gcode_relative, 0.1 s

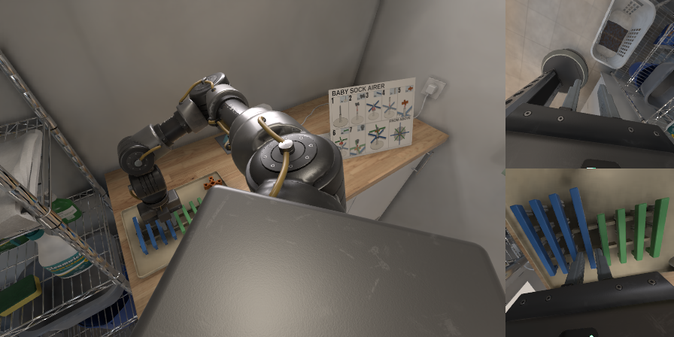R 441 -382 965, 0 0 -100, -66 -75 0, 21. L 372 189 1024, 0 0 -100, 87 -50 0, 32. Head -74 46. Camera 72 -78 1626, 19 -67 -72, -96 -28 0

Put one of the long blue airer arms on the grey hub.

T1 G91 G1 X-0.1 Y0.0 Z-3.3
